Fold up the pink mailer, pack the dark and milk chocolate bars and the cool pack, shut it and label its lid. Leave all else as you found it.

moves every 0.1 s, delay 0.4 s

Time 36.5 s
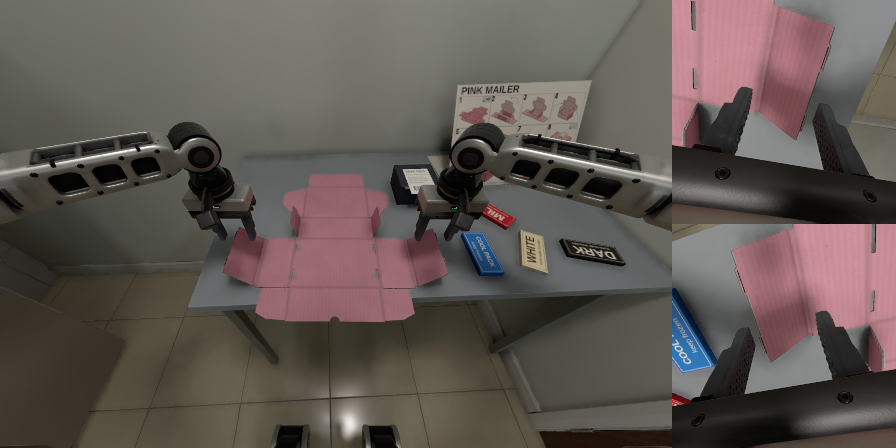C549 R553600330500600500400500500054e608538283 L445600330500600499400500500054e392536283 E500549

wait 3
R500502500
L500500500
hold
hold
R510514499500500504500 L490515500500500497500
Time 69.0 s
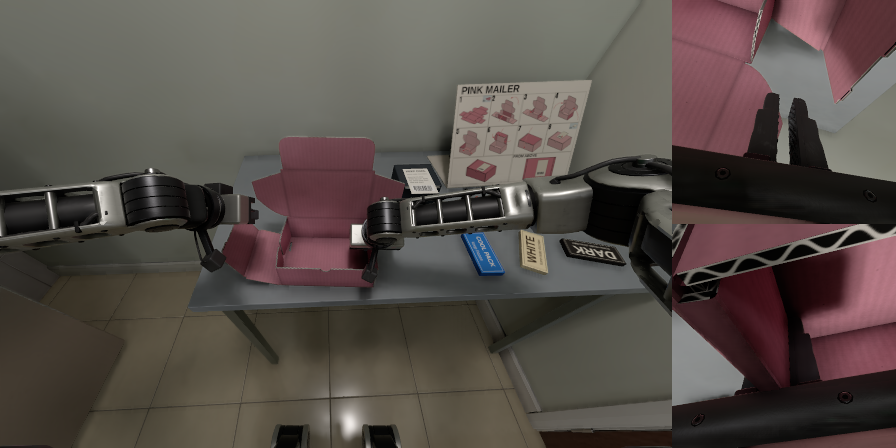C549 R521622339501591541400500502010e585543299 L449589337522577560403519512010e377533262 E500549

L505548504491507493500
L519546503493506494500e514516526
L529542501495503496500e517516528
L532524500498503496500
L528498499499504492500
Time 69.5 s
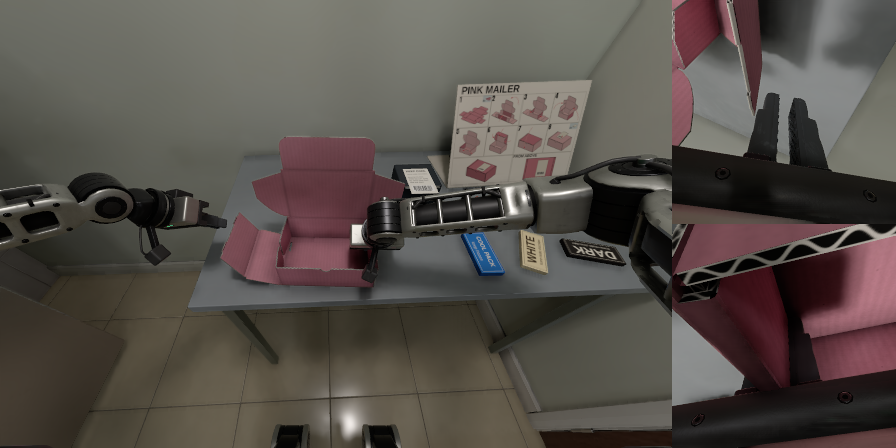C549 R521622339501591541400500502010e585543298 L434605340540581543408535518010e377536261 E500549

L524480500500506489510
L527477500500507487500
L528480500499506489523
L526484500499504493500
L525488498
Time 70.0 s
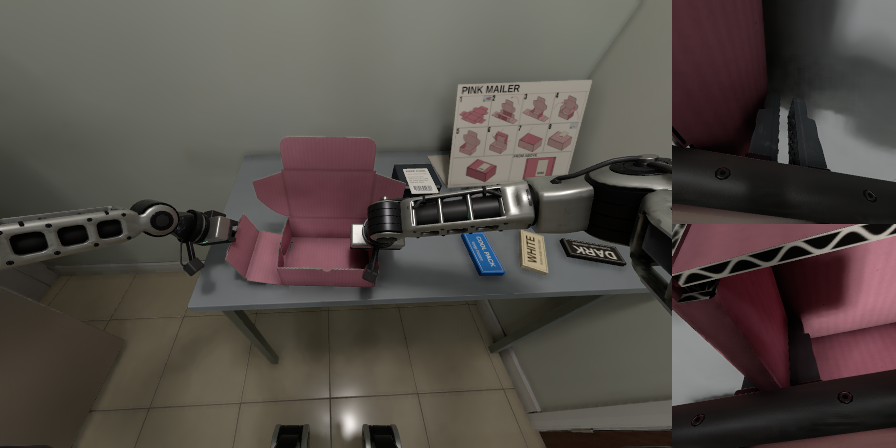C549 R522622339502591541400501502010e585543298 L446616341552578535415547522009e382541268 E500549

L525491499
L525493499500500502506
L522495500500498506500e509487517
L520498499500495511508
L519501498500493515500
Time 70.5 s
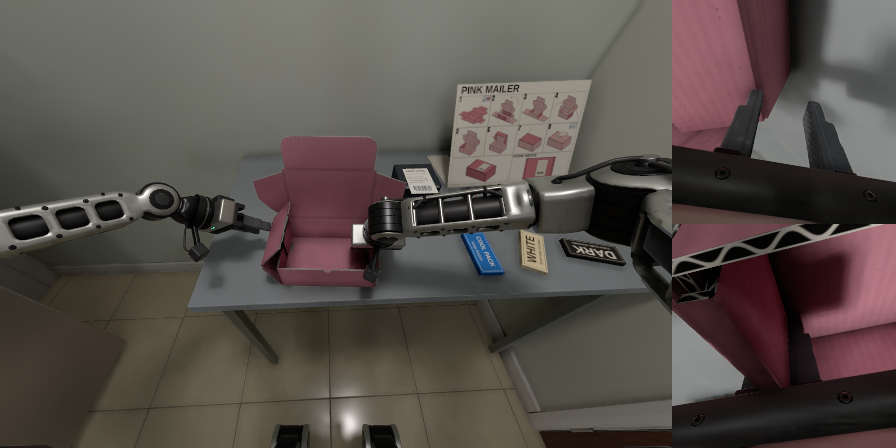C549 R522622339501591541400500502010e585543298 L459606342564570531423558527036e383542271 E500549

L519504498500493516500
L515504499500493516500
L510506498500493515500
L504511496501493515500
L499515496501492515497e520503516
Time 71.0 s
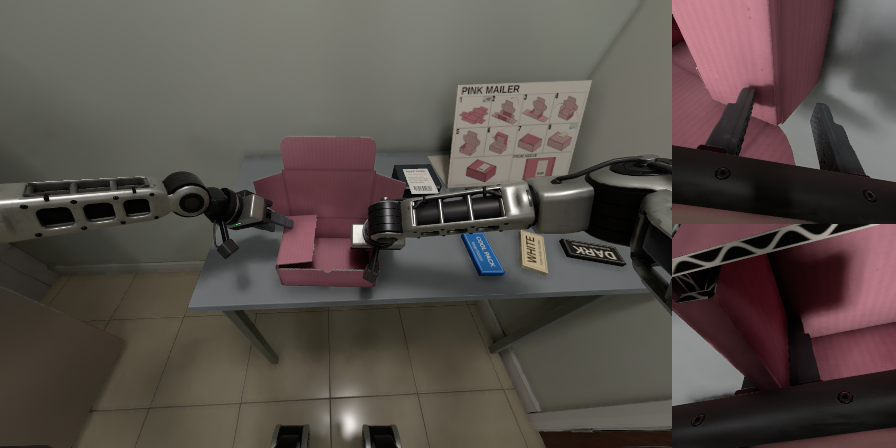C549 R522622339501591542400500502010e585543298 L470604341548580536413544521050e390535282 E500549

L496516498500492515500e521502516
L495515501500493514491e521501515
L494515502500494513500e521504513
L493515501500496510488
L493516501500498505500
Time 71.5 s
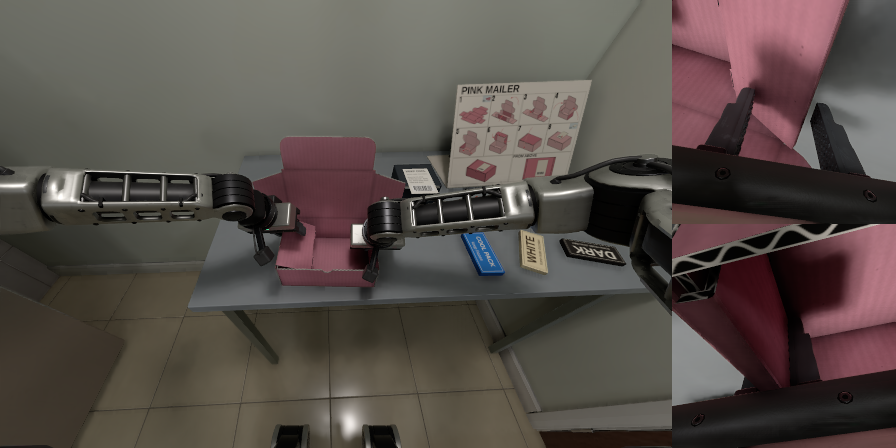C549 R522622339501591542400500502010e585543298 L473609340519589541402517509047e401536291 E500549

L493517500499499502490
L492516500
L495514500499500500491
L496509500499500500482
L499507500499500500500
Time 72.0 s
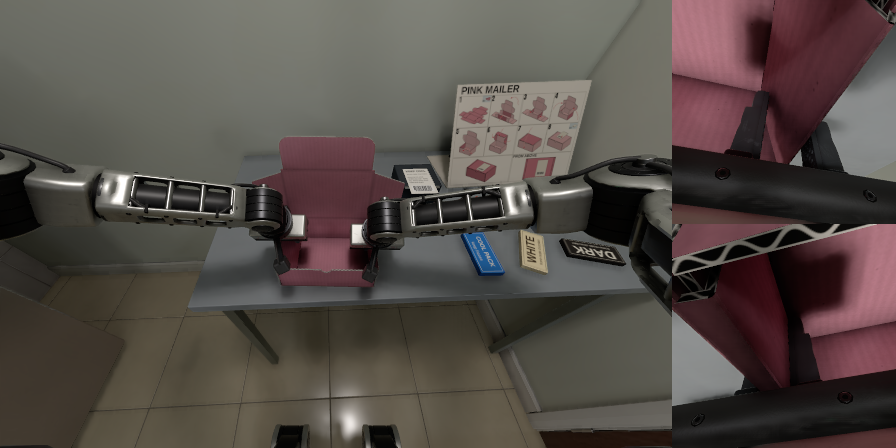C549 R521622339501591542400500502010e584543299 L470616340501591543400500501021e407539295 E500549

hold
hold
hold
hold
hold
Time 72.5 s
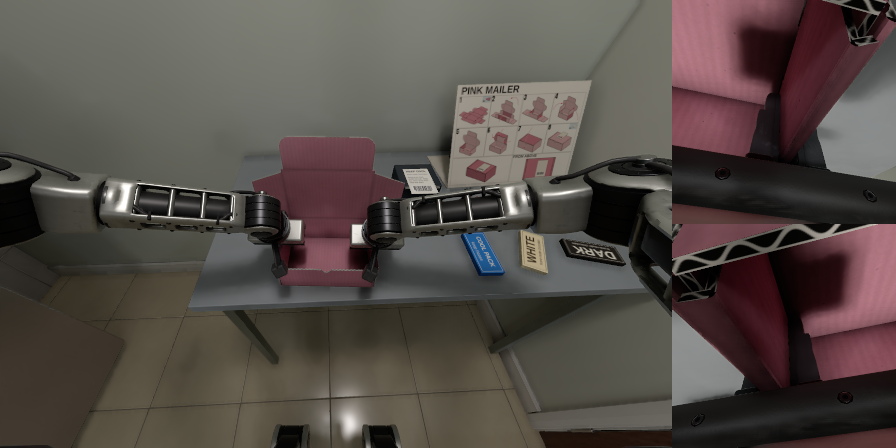C549 R521622339501591542400500502010e585543299 L469619340500591542400500501008e407540294 E500549

L500507500499500500508
L500509500
L500512500
L500515499499500500508
L500517499
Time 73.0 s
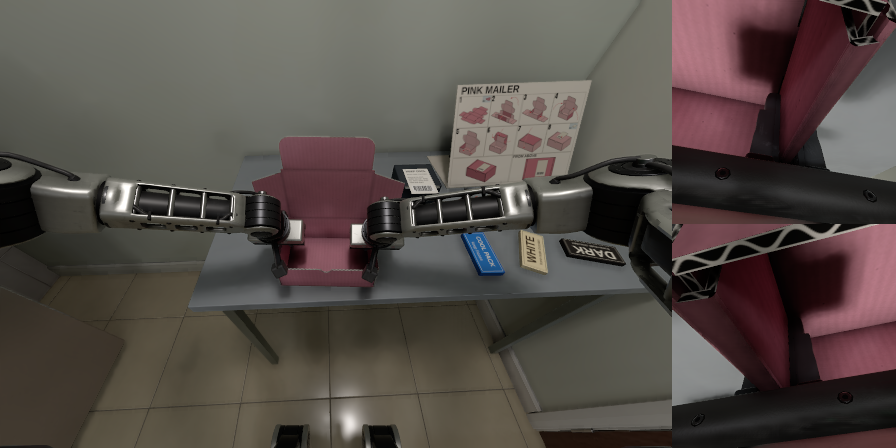C549 R521622339501591542400500502010e585543299 L469619340500591542400500501008e407540294 E500549

L500518499
L499520500
L499520500
L499517500
L499509500
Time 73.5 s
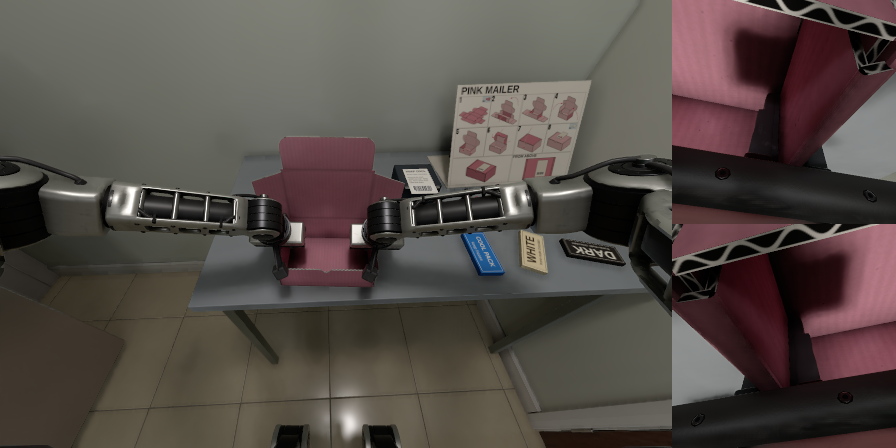C549 R521622339501591542400500502010e585543299 L469621340500591541400500501009e408541295 E500549

L499502500e499498500
L500500501
L500500501
hold
hold
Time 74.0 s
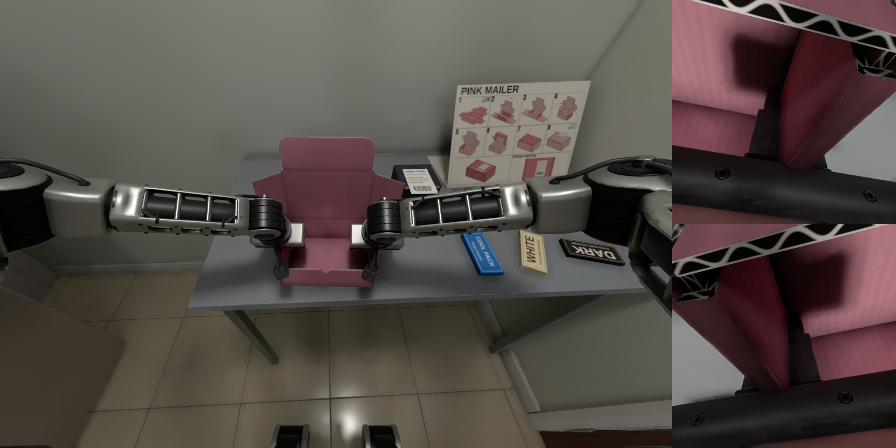C549 R521622339501591542400500502010e585543299 L469622340500592540400499501009e408541295 E500549

R500502499 L500501500 B501500500
R500502497 L500501497 B503500500
R500503493 L500501493 B507500500
R500503490 L500501490 B510500500
R500503488 L500501489 B512500500
R500503487 L500501488 B513500500
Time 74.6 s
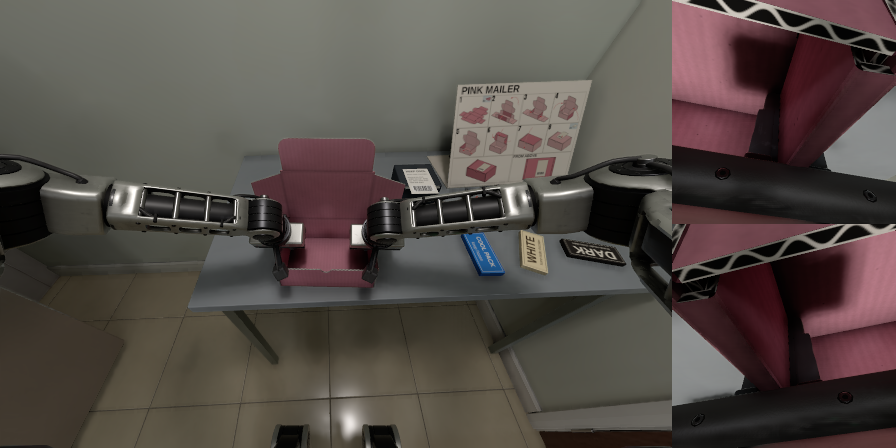C549 R521621338501591542400500502010e585543298 L469622339500591541400499501009e407541294 E500549

R500502487 L500501488 B513500500
R500503488 L500501489 B512500500
R500502491 L500501491 B510500500
R500502494 L500501494 B507500500
hold
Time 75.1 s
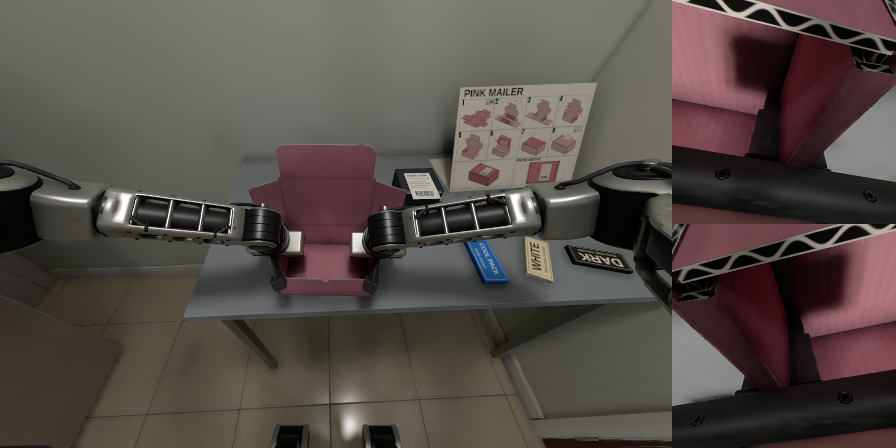C549 R521622332501591542400500502010e586544297 L469622333500591541400499501009e406541293 E500549

R500502500 L500501500
hold
hold
R500500500500500500500 L500500500500500500500
hold
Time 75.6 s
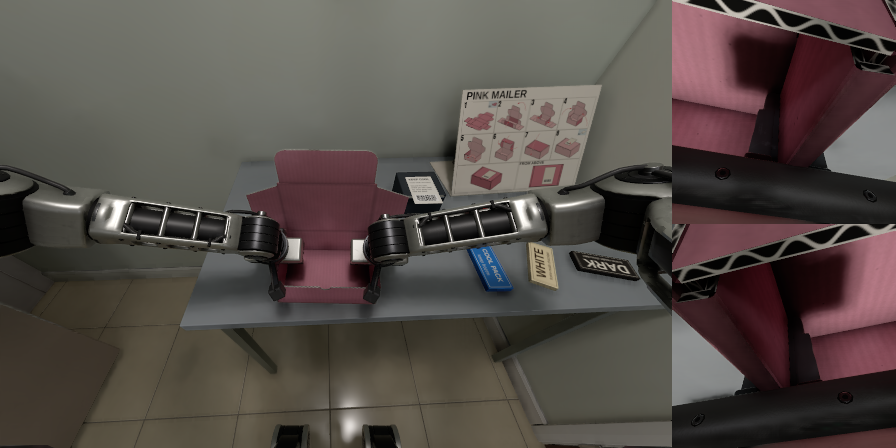C549 R521622329501591542400500502010e587544297 L469622330500591541400500501009e405542292 E500549

hold
hold
R500500500500500500515 L500500500500500500514
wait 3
R500498499 L500500500
R500481492 L500491496
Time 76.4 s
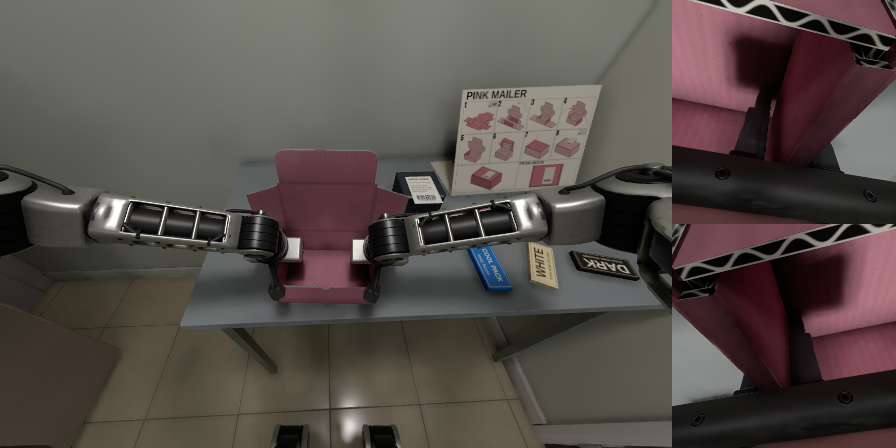C549 R521621329501591541400500502025e587544297 L469621330500591540400500501023e404542292 E500549

R499461484 L500482492
R500452479499497499500e509473501 L500477491
R504454478498494498500 L499477490
R518465478496491496500 L500476490
R533478477495488495500 L500477490
R545490485494486496500 L500477491e496486499
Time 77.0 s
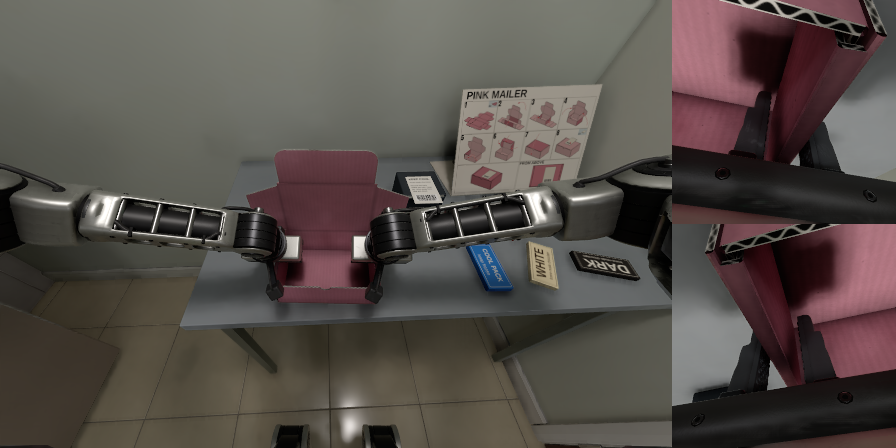C549 R521608323500591541400500500025e590537297 L469615327500591541400500501023e402539292 E500549

R550498495494486496500 L499478490500501501500
R552501503494486495500 L495480489499509502500
R552501506495486495500 L489483488497517503500
R553502506495486495500 L483488488496523504500
R553504506495486495540e522494463 L480493489495526505500e486492487
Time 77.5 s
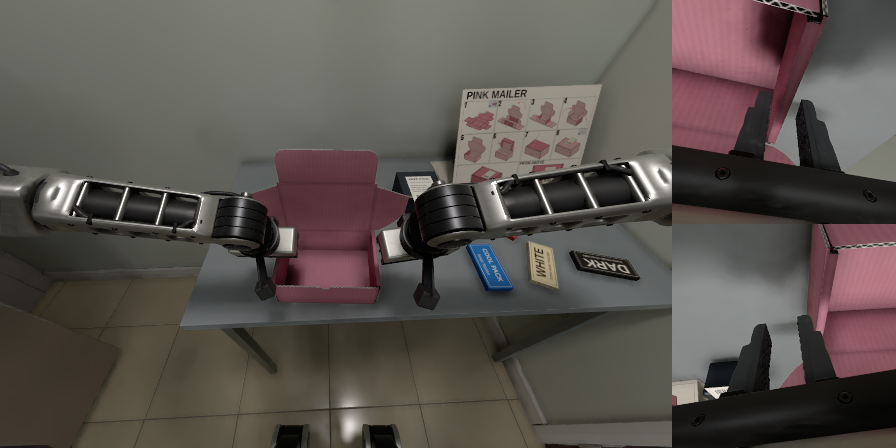C549 R539597314499594533403507478025e609528284 L468602321500591541400499502023e399532290 E500549

R553505505494486495540e517495467 L478494493495526505500e476485475
R553505504494486495539e513500469 L477492498495527504527
R553506503495486495500 L479489504495527504500
R553506504495486495500 L481486509495527505500
R552505505495486494500 L483484511495527505500
